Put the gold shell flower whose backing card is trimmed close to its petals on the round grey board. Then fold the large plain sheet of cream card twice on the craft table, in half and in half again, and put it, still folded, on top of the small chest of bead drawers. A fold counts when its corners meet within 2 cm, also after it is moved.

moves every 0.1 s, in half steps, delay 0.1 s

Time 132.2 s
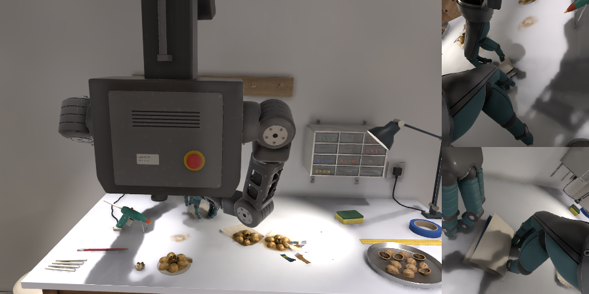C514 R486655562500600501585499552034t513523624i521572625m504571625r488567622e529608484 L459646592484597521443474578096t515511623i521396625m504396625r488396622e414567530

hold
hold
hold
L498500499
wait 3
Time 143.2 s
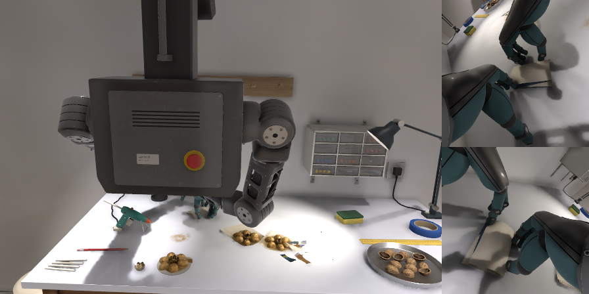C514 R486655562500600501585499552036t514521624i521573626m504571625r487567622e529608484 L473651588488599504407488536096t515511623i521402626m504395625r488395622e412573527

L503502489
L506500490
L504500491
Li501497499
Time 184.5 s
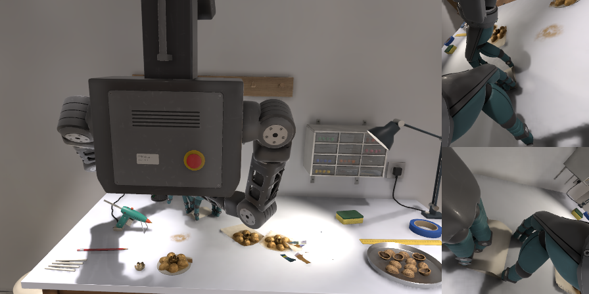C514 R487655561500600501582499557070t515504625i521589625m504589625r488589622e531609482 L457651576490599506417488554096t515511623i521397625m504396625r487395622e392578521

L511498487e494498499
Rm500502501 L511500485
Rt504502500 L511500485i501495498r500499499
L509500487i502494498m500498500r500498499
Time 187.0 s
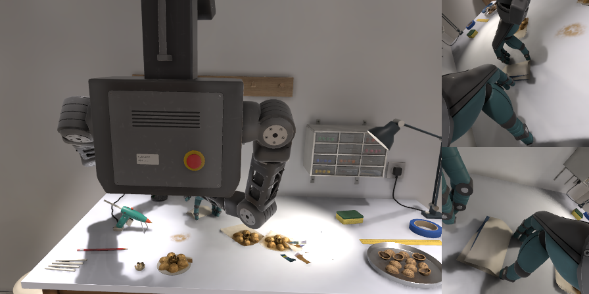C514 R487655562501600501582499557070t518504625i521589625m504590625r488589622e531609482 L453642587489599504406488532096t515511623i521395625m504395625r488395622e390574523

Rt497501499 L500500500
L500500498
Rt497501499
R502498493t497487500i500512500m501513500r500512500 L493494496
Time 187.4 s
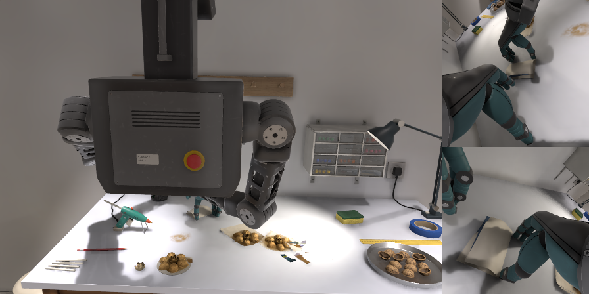C514 R487655562501600501582499557070t517505624i521589625m504590625r488589622e531609482 L453641588489599504405488529096t515511623i521396625m504395625r488395622e390573523

R504478491498498500500t498485500i500514500m501517500 L479480491
R503458495500490500500t499486498m501518499r500511499 L463464484
R493444506502478500500t501495499m500505499r500505499 L450452481
R488452509502470500500t501499500m500499500r500503500 L438452476500494498500e423480474
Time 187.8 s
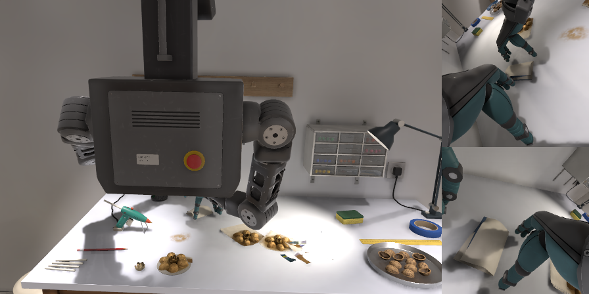C514 R488652560501600500581499559096t514491624i521603625m504605625r488601622e533609482 L450637587489599504405488529096t515511623i521396625m504395625r488395622e385573522

R489472507500464500500m499496501 L430458468499484496500
R493492504500462500500 L424468461499478494500
R495500503500460500500m500499500 L424476457497474495500
R495500505500460500500e542496504 L424478459499474494500
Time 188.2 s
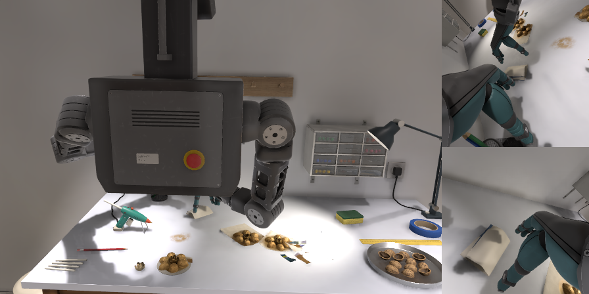C514 R486645562501600501565499576096t515490624i521603625m504604626r488604622e538608483 L436629581491600503403490521096t515511623i521396625m504395625r488395622e368569515

R495498505500462500500 L425478463499476494500
R493498506502462500500 L434482467499480494500
R493500504502462500500 L448486474499484496500
R493502506500460500500 L469492483499490496500
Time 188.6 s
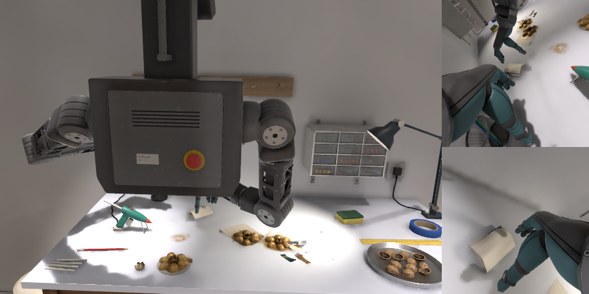C514 R484645563500600502542498591096t515490624i521603625m504604625r488604622e546607484 L422624573494600501400494505096t515511623i521396625m504395625r488395622e353567502

R494502508500460500500 L486496493
R494500508500462500500
R493500506502462500500
R491500506502462501500e536484512
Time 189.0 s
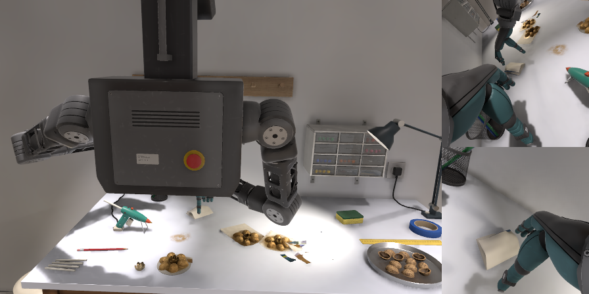C514 R483645564500600502516498599096t515490624i521603625m504604625r488604622e552606484 L418623571496600501400496500096t515511623i521396625m504395625r488395622e349565498

R492502508500460502500
R494502508500460500500
R494502508500462500500
R491502506500462500500
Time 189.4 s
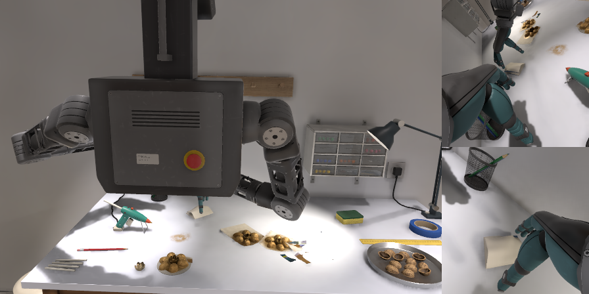C514 R481645566499600503489497599096t515490624i521603625m504604625r488604622e559602487 L418623571496600501400496500096t515511623i521396625m504395625r488395622e349565498

R491500506500462502500
R492500508502460501500
R493502506500460500500
R494500508500462500500
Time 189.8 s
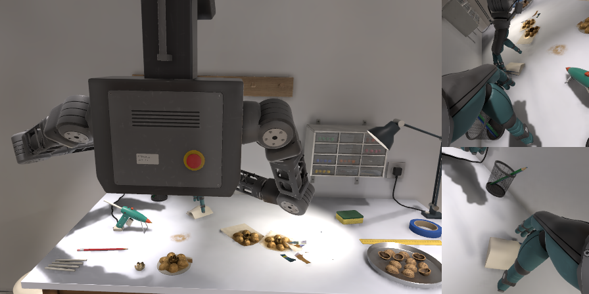C514 R480646567498600503463496593096t515490624i521603625m504604625r488604622e564599489 L418623571496600501400496500096t515511623i521396625m504395625r488395622e349565498

R493500506500464500500 L500500500
R493500506500468500500
R495502505500474500500
R495502503500484500500
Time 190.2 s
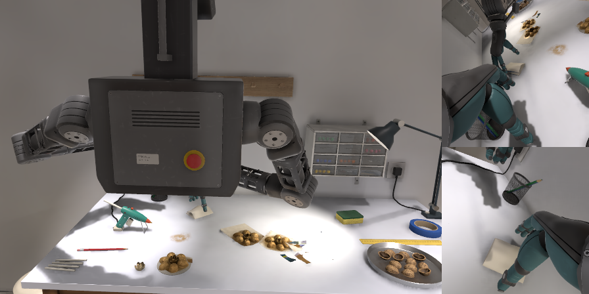C514 R478646568498600503441497581096t515490624i521603625m504604625r488604622e567595493 L418623571496600501400496500096t515511623i521396625m504395625r488395622e349565498

R496500501500492502500
hold
R502500500500500500500
hold
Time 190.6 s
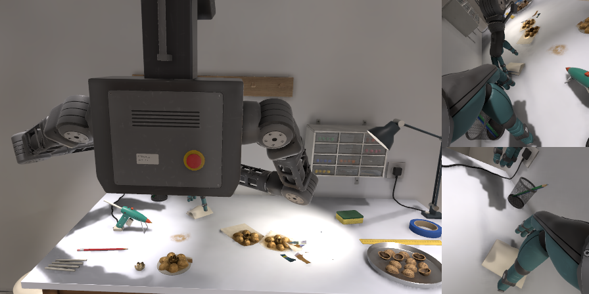C514 R478646569497600503435496576096t515490624i521603625m504604625r488604622e567594495 L418623571496600501400496500096t515511623i521396625m504395625r488395622e349565498

R500502500t500504501i500495500m500495500r500496500
R500512502500502498500
R500524502500504498500t500505501i500498500m500499500r500496500
R500530500t500516502i499493501m500497500
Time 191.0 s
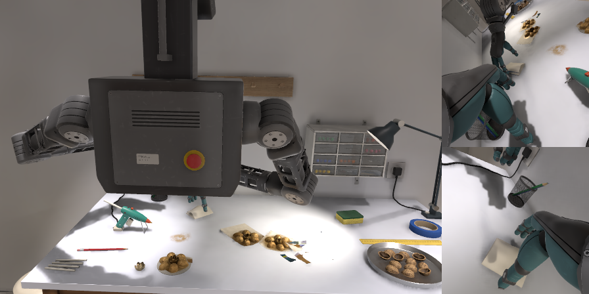C514 R478647569498600503435497576090t515493625i521598625m504599625r488600622e567594495 L418623571496600501400496500096t515511623i521396625m504395625r488395622e349565498

R498532500t500503501i500497501m500498500
R500528500t500510501i500492501m500495500
R500522500t500493498i500504499m499500500e497500503
R500512500m500501500
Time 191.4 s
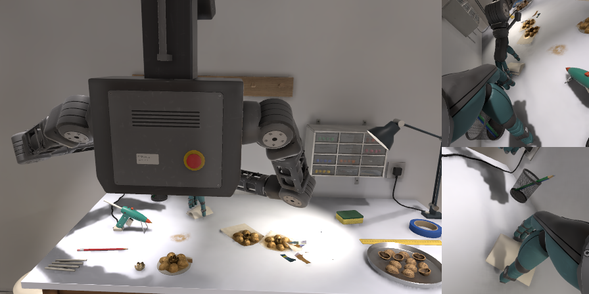C514 R478653569499600503436497577077t515503626i521593626m504597625r488599622e565595494 L418623571496600501400496500096t515511623i521396625m504395625r488395622e349565498

Rm500502500
hold
hold
R500502500
R500506500
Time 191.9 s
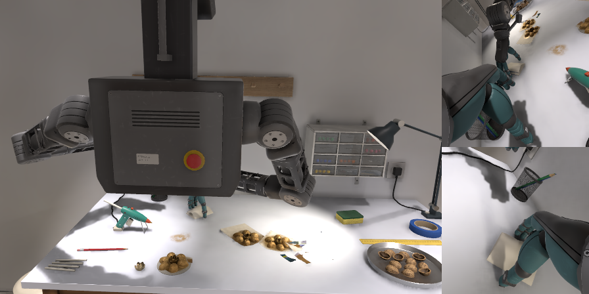C514 R478654569498600503436497577088t515495624i521598625m504598625r488599622e565595494 L418623571496600501400496500096t515511623i521396625m504395625r488395622e349565498

R500510500
R500512500
R500512500
R500500500
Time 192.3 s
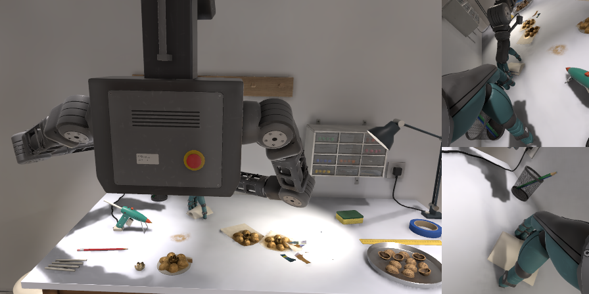C514 R478656569498600503436497577089t515494624i521598625m504598625r488599622e565595494 L418623571496600501400496500096t515511623i521396625m504395625r488395622e349565498

hold
hold
R502500500
hold
hold
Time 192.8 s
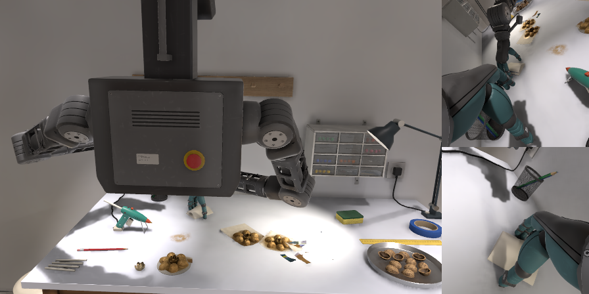C514 R478656569499600503436497577088t515495624i521598625m504598625r488599622e565595494 L418623571496600501400496500096t515511623i521396625m504395625r488395622e349565498

R500500500498500500500t499509500i500492500m500493500r500494500
Rt500513500i500487500m500488500r500489500
Rt500513500i500488500m500488500r500489500
Rt500505500i500498500m500499500r500492500
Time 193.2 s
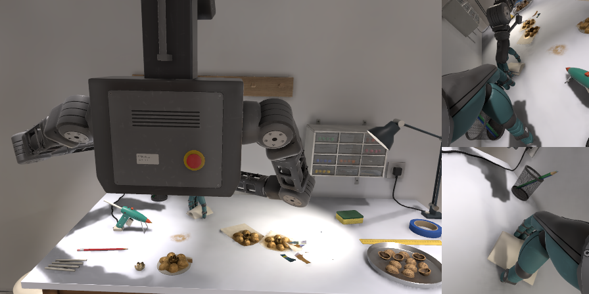C514 R478655569498600502436498577070t515504624i521589625m504590625r488591622e565595494 L418623571496600501400496500096t515511623i521396625m504395625r488395622e349565498

Rt500505500i500498500m500499500r500492500
R500502500500502500500t500505500i500497500m500499500
Rr500495500
hold
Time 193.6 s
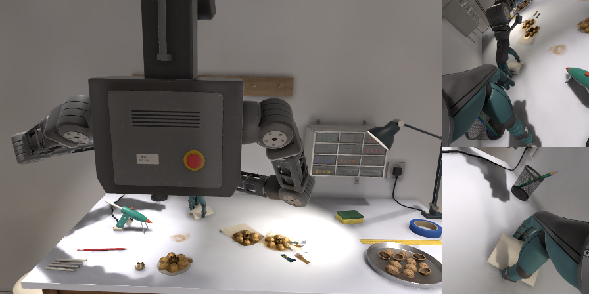C514 R478656569499600501437498577064t515507624i521586625m504587625r488583622e565595494 L418623571496600501400496500096t515511623i521396625m504395625r488395622e349565498

Rt500505500m500498500
hold
hold
Ri500497500r500499500
hold
R500500500
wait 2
R500498500r500499500
R500494500t500505500
R500488500
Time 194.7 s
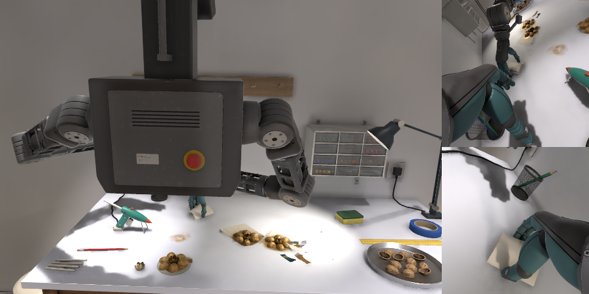C514 R478655569499600502437498577062t515509624i521585625m504586625r488580622e565595494 L418623571496600501400496500096t515511623i521396625m504395625r488395622e349565498

R500484500i500497500m500498500r500499500
R500478500t500504500r500498500
R500476500t500503500i500497500m500498500
R500472500t500499500i501500500r500503500
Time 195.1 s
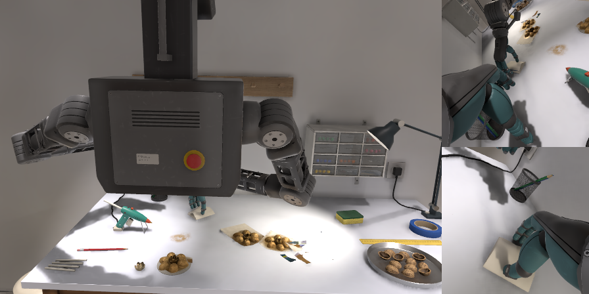C514 R478652569498600502437498577055t515513624i521582625m504584625r488579622e566595494 L418623571496600501400496500096t515511623i521396625m504395625r488395622e349565498

R500472500
R500476500i500501500
hold
hold
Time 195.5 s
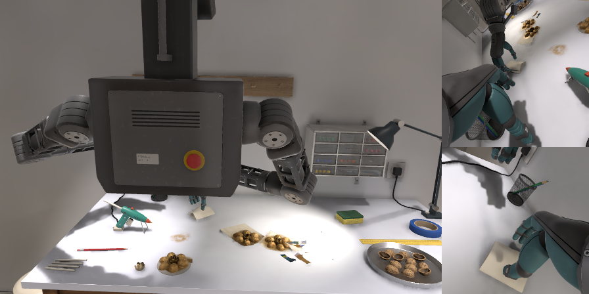C514 R478647569499600502437498577056t515512624i521582625m504583625r488582622e567594495 L418623571496600501400496500096t515511623i521396625m504395625r488395622e349565498

hold
R502500500500510500500t500492500i500508500m500508500r500509500
R504498499500520500500t500480500i500519500m500519500r500520500
R503498497500528500500t500472496i500529495m500530496r500527496
R505498497500534500500t500476494i500523494m500524495r500519497
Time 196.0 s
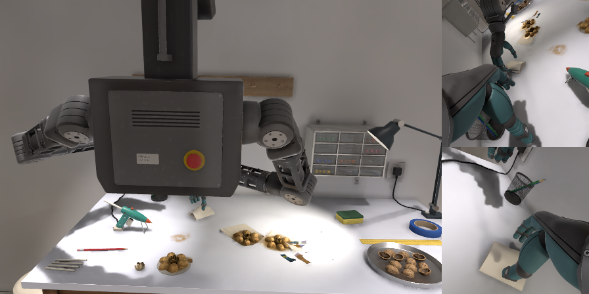C514 R478646569499600502442498581072t515504625i521591626m504591626r488591622e566595494 L418623571496600501400496500096t515511623i521396625m504395625r488395622e349565498

R505498497500538500500r500514495
R505498497500540500500
R507500496500540500500
R508500498500540500500
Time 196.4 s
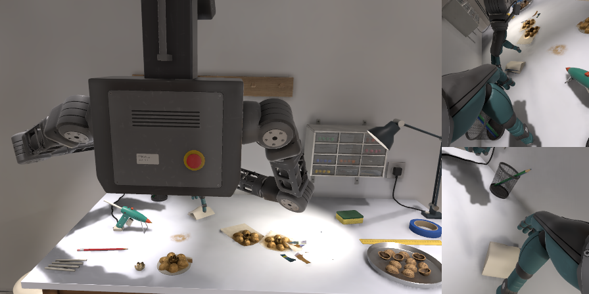C514 R479646568499600502464498593096t515481619i521613620m504614621r488613618e563599491 L418623571496600501400496500096t515511623i521396625m504395625r488395622e349565498

R505500497500540500500
R505500497500540500500
R505502497500540498500
R506502499500540498500e468510497
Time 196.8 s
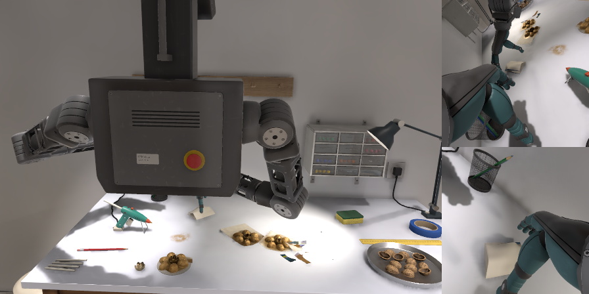C514 R481646568499600502491498600096t515480619i521614620m504615621r488615617e557603487 L418623571496600501400496500096t515511623i521396625m504395625r488395622e349565498

R505502497500540500500
R508502498500538500500
R507504496498538500500
R505504497500540500500
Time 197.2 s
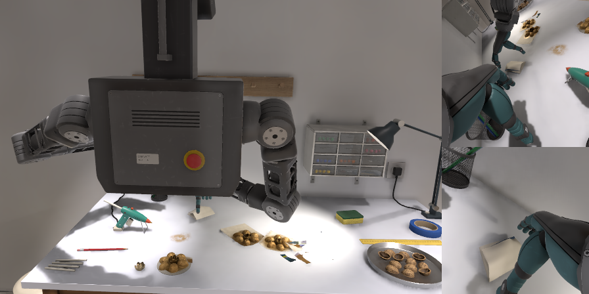C514 R482646567500600502519498598096t515480619i521614620m504615621r488615617e551605486 L418623571496600501400496500096t515511623i521396625m504395625r488395622e349565498

R503502497500540500500
R505504497500540498500
R506504499500540498500
R506506499500540500500
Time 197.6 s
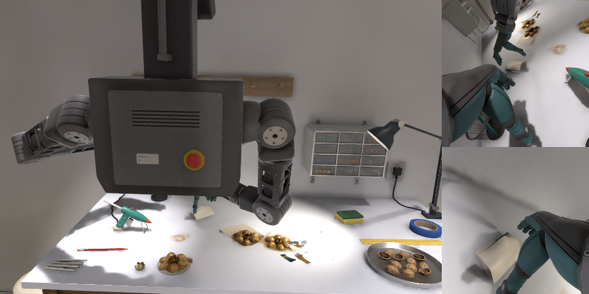C514 R483647566500600502545498589096t515480619i521614620m504615621r488615617e543607485 L418623571496600501400496500096t515511623i521396625m504395625r488395622e349565498

R506506499500540500500e466500504
R507506496500540500500
R508504498500538500500
R505506497498534500500
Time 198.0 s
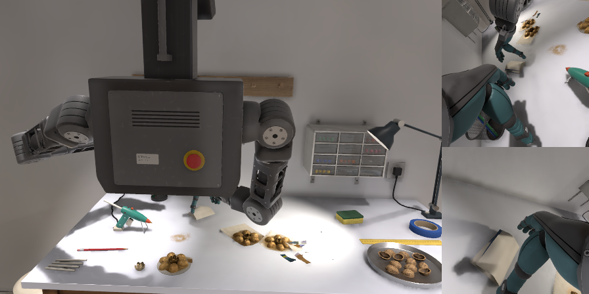C514 R485648566501600502568498574096t515480619i521614620m504615621r488615617e536607486 L418623571496600501400496500096t515511623i521396625m504395625r488395622e349565498

R504506499500528500500
R502504500500522500500
R502500500500514500500
hold
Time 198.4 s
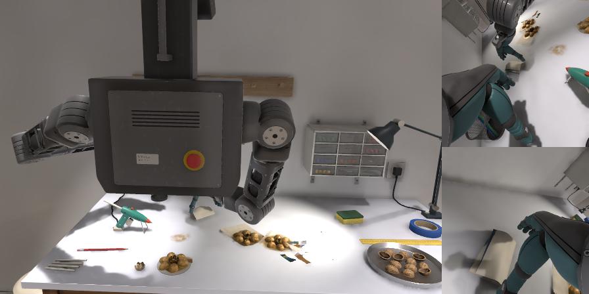C514 R486649566501600501582499557096t515480619i521614620m504615621r488615617e529607486 L418623571496600501400496500096t515511623i521396625m504395625r488395622e349565498

R500500500
hold
hold
R501510498
R501520496
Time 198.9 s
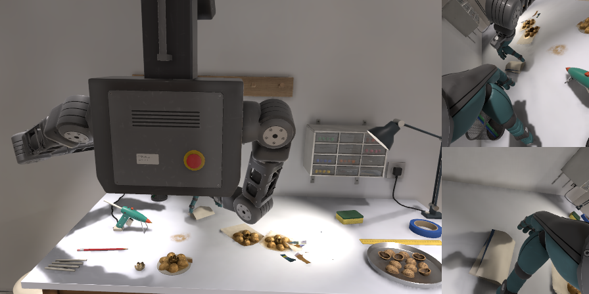C514 R486649566501600501583499556096t515480619i521614620m504615621r488615617e529607486 L418623571496600501400496500096t515511623i521396625m504395625r488395622e349565498

R501528496
R500524498
R500520500
R500512500
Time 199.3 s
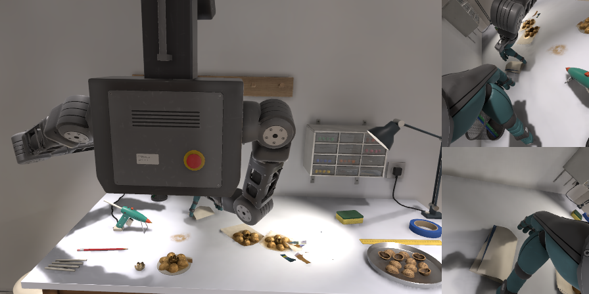C514 R486653565501600501583499556096t515480619i521614620m504615621r488615617e529607485 L418623571496600501400496500096t515511623i521396625m504395625r488395622e349565498

R500508500
hold
hold
hold
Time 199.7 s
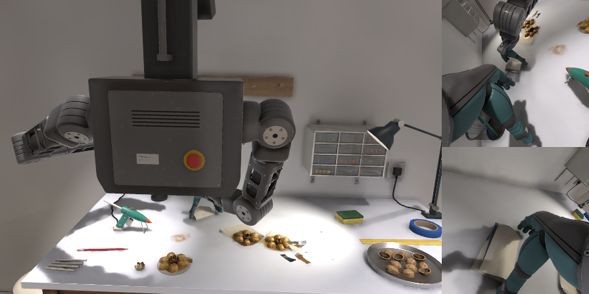C514 R486655565501600501583499556096t515480619i521614620m504615621r488615617e529607485 L418623571496600501400496500096t515511623i521396625m504395625r488395622e349565498

Rt500512506i500488506m500488505r500489505
R502500501
Rt500512505i500488505m500488504r500490504
Rt500503501i500496501m500496500r500494501
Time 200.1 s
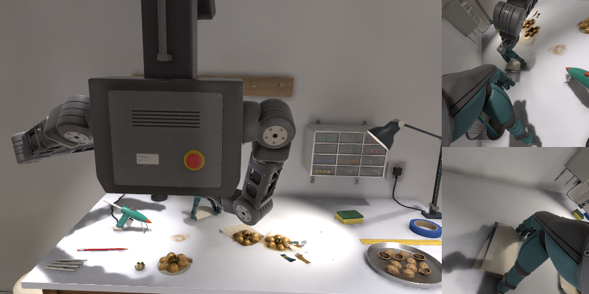C514 R486655565501600501583499556096t515489623i521605625m504604625r488605621e529607485 L418623571496600501400496500096t515511623i521396625m504395625r488395622e349565498

Rt500503501i500497501m500497500
Rt501502501m500501500r500495500
Rm500501500
Ri500496501
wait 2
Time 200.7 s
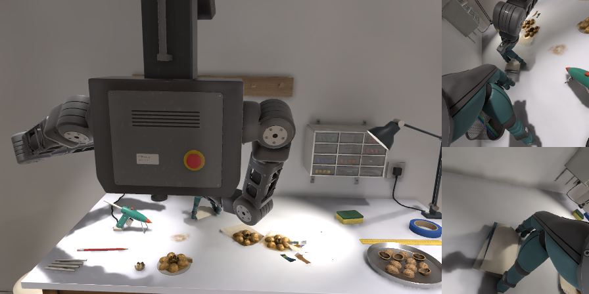C514 R486655565501600501583499556096t515488623i521604625m504602625r488598622e529607485 L418623571496600501400496500096t515511623i521396625m504395625r488395622e349565498

Rt500503501m500499500r500499500
hold
Ri500496501
Rt500504501m500499500r500499500
hold
R500498500
R500496500t500506502i499495501m500497500r500498500
R500494500i499493501r500497500
R500492500
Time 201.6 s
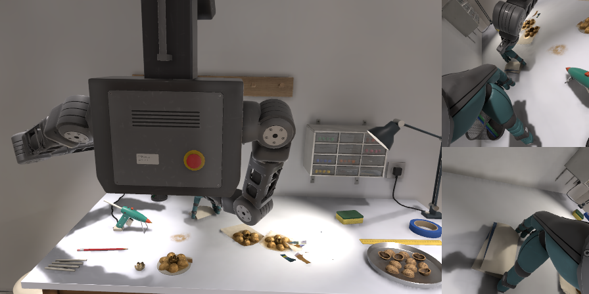C514 R486655565501600501583499556096t515489623i521604625m504600625r488596622e529607485 L418623571496600501400496500096t515511623i521396625m504395625r488395622e349565498

R500486500
R500482500
R500480500
R500478500
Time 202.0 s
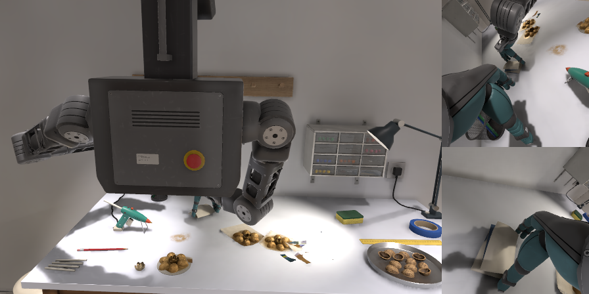C514 R486652565501600501583499556095t515490624i521602625m504598625r488594622e529607485 L418623571496600501400496500096t515511623i521396625m504395625r488395622e349565498

R500474500
R500472500e506496509
R500478500
hold
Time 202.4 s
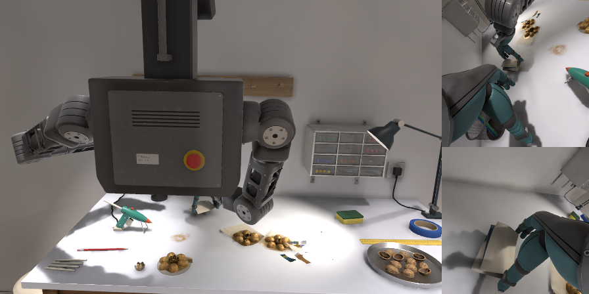C514 R486648565501600501583499556095t515490624i521602625m504598625r488594622e529607486 L418623571496600501400496500096t515511623i521396625m504395625r488395622e349565498

hold
hold
hold
hold
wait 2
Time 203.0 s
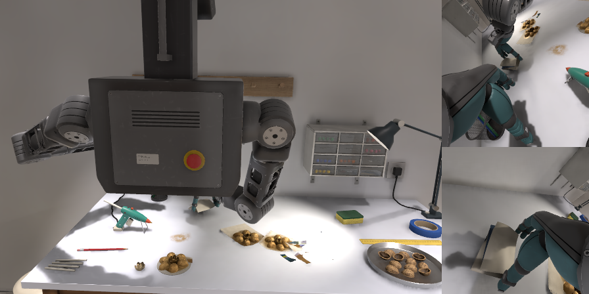C514 R486646565501600501583499556095t515490624i521602625m504598625r488594622e530606487 L418623571496600501400496500096t515511623i521396625m504395625r488395622e349565498

Rt500504501i500497501m500501500r500502500
Rt500502501i500499501m500503500r500506500
Rt500501500i500500501m500504500r500509500
Ri500499501
Rt500502501
